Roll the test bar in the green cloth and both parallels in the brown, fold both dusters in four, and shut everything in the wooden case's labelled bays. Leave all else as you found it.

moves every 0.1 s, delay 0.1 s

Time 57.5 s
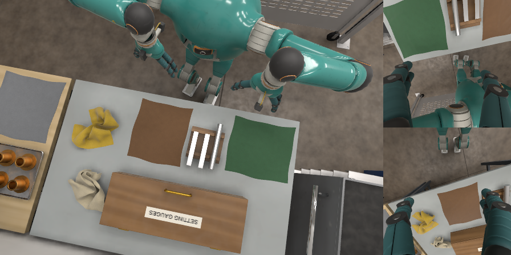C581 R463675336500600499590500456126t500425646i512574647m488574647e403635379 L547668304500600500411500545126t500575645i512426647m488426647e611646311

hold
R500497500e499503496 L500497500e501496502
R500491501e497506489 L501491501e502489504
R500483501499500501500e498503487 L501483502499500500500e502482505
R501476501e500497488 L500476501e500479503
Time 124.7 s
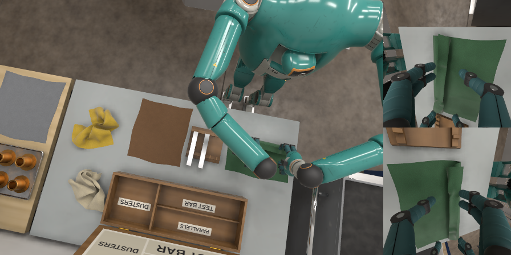C581 R553721262505596527519472594042t500470645i512529647m488529647e503654303 L588720256506596527482528406043t500530646i512471647m488471647e650652273

R502500509489500502500t500503500i500498500m500498500 L501500509489500503500t500497500i500503500m500503500
R502500510488500502500t500509498i500492499m500492499 L502500511488500503500t500491498i500508499m500507499
R503500510487500502500t500496501i500502501m500502501e486488508 L502500511488500503500t500504502i500498501m500498501
R502500510487500502500 L501500511488500503500t500504501
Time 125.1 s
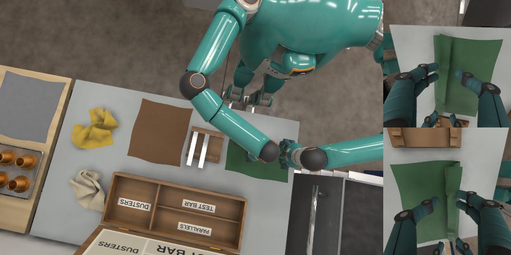C581 R554721266502599511520489597028t500478644i512523646m488523646e496650306 L589720260503599511481511402028t500522644i512477646m488477646e657649273

R502500510487500502500 L501500510488501503500
R502502511488500503500 L502501511488501503500e509489502
R502503512488500503500 L502503512488500503500m500499500
R502505512487500502500 L503505512487500502500
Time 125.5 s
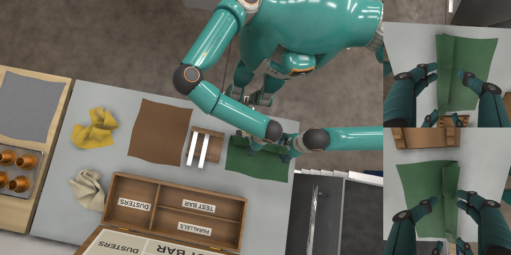C581 R555722270498600492519508598036t500473645i512526647m488526647e492646309 L589721264498600492480492402036t500527645i512474646m488474646e662645274

R502506512487500502500 L502507512487500502500
R502509511488500502500 L502509511488500503500
R502510508489500502500 L502509509489500503500
R502510504491500502500 L501510505492500502500
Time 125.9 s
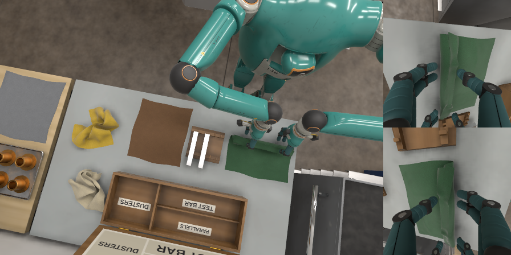C581 R556725274495596473519527594036t500473645i512526647m488526647e490646310 L590724268494596473481472406037t500527645i512474646m488474646e663644274

R501510501495500501500 L499511501495500501500
R500511498498500500500 L499511498
R499511496 L500511496
R499509496 L500509496
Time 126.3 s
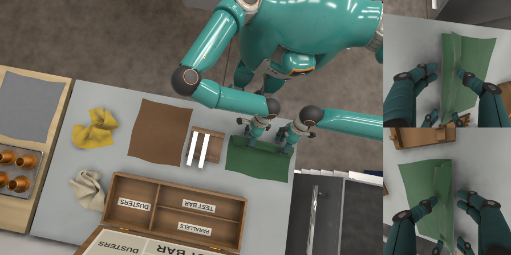C581 R556729274493594466518534592036t500473645i512526647m488527647e490649309 L590728268493594467482466408037t500527645i512474646m488474646e663647274

R499506497 L500506497
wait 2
R500500500
hold
Rt500503500i500496500m500496500 Lt500496500i500504500m500504500
R500501499t500504500i500495500m500495500 L499501499i500505500m500505500
